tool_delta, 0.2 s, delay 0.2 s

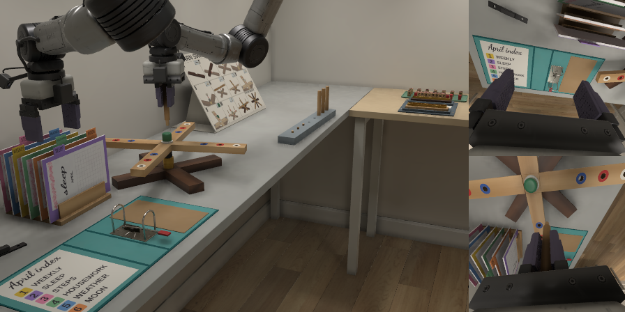R -180 292 1326, 0 100 0, 99 0 -12, 13. L -371 280 1034, 0 100 0, 44 0 90, 94. Base. Camera 518, -1 32 95, 100 2 0

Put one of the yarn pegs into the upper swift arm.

R424467520501500495487 L500500500 B500500500
